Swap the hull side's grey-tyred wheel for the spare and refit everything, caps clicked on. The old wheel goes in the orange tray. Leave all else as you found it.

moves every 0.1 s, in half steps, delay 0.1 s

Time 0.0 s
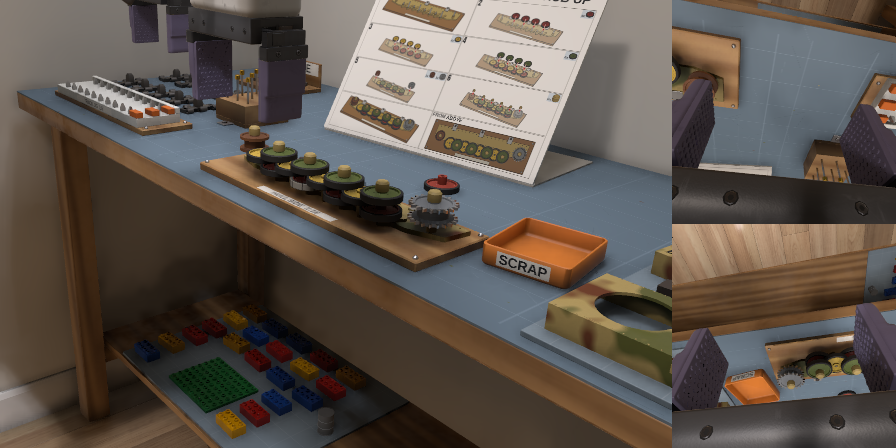C521 R486534409500600500435500576094e470473330 L445537512500600500435500576094e384499565

hold
B503500506
B510500521
B520500539
B527499552
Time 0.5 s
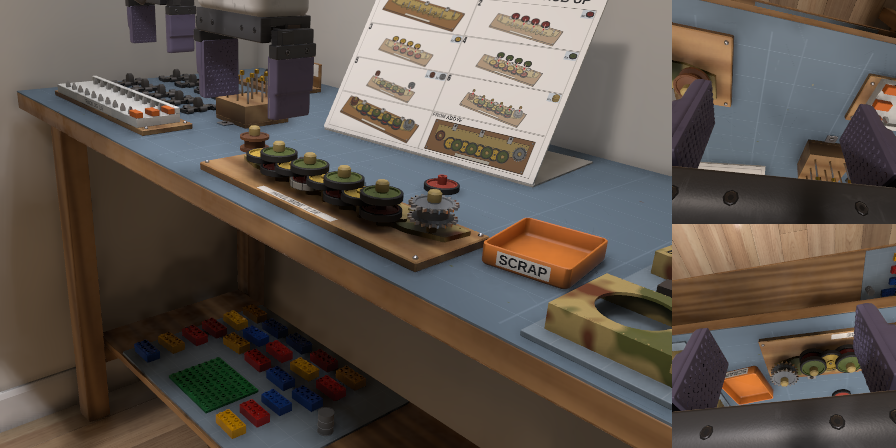C521 R488534415500600500432500573094e474473334 L444537516500600500432500573094e382499566

B529498556
B526498550
B518498536
B508499517
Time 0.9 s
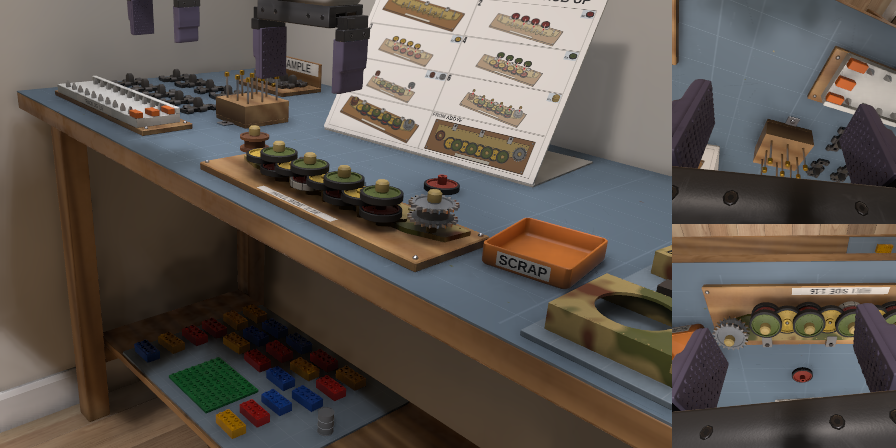C521 R500534444500600500421500561094e500473363 L440537537500600500421500562094e369499576

hold
hold
hold
hold
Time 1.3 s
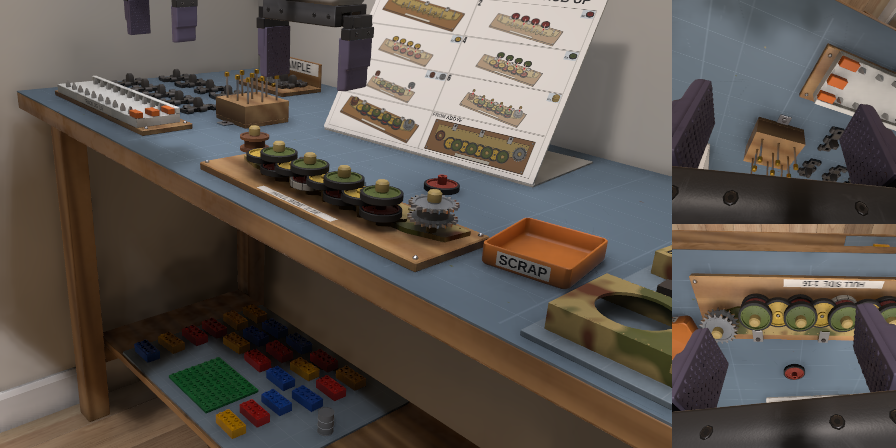C521 R499534444500600500421500561094e501473364 L439537536500600500421500561094e368499576

hold
hold
hold
hold
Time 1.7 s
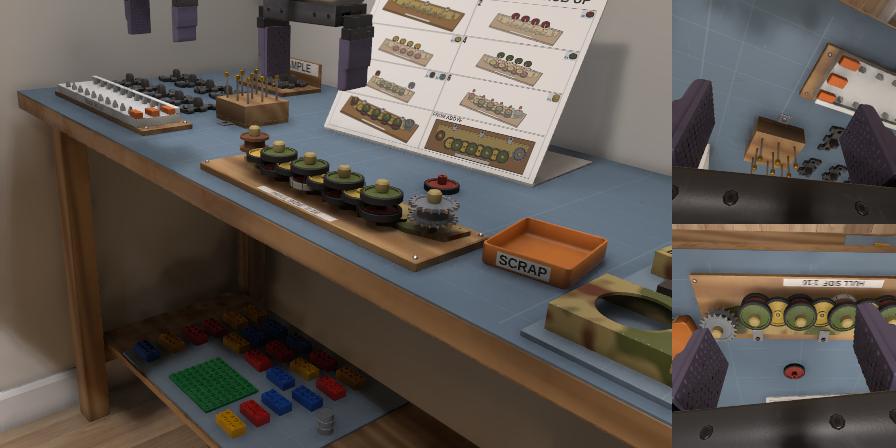C521 R500534444500600500421500561094e500473364 L439537536500600500421500561094e368499576

R503502500500496500500
R506506499502492501500e501512496
R510510497502486501500e502526494
R513514500503478502500e503534490
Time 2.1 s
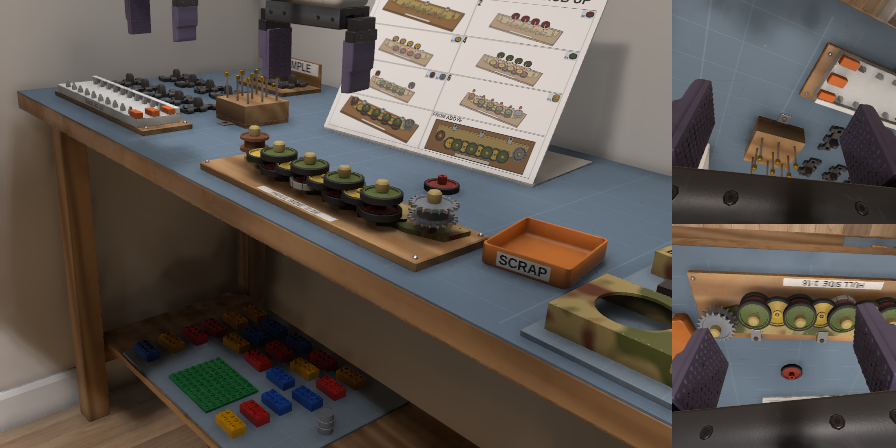C521 R500535444499600500418499558094e500474364 L439537536500600500421500561094e368498576

R516520502504472501500e503536492
R518526503504466501500e505542494
R516530505504460501500e507550498
R516532512504454501500e512558504
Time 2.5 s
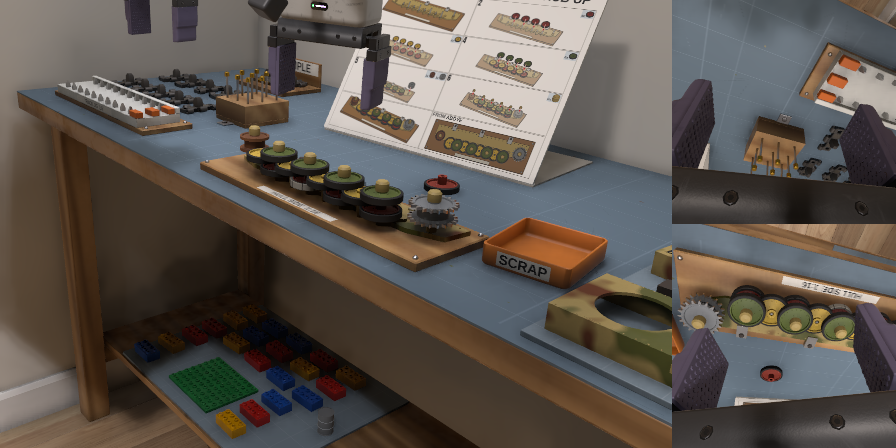C521 R504540444498600503406497535094e502485362 L439537536500600500421500561094e368499576

R514534518503448500500e516558515
R512534524503446500500e519552522
R511534528503444500500
R509532532501442498500
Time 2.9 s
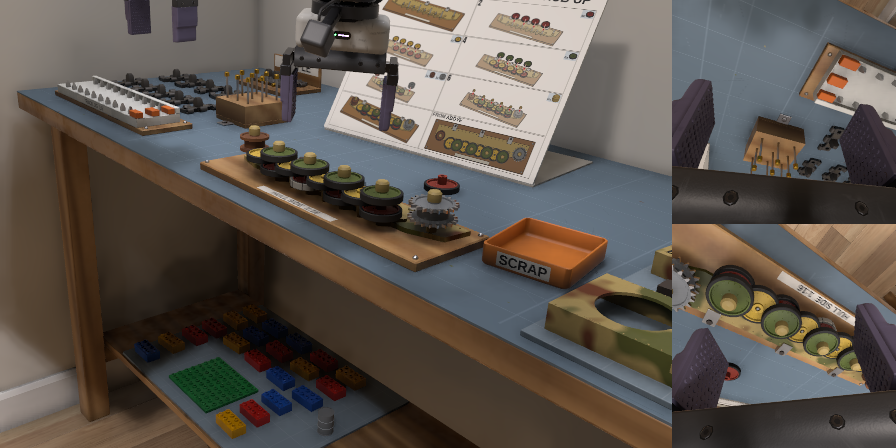C521 R507546448496600504400496502094e504493364 L439537536500600500421500561094e368499576

R508530533500442497500e522546537
R506526535499444494500e523526540
R508518533499448494500e520516540
R506516532498452496500e519512534
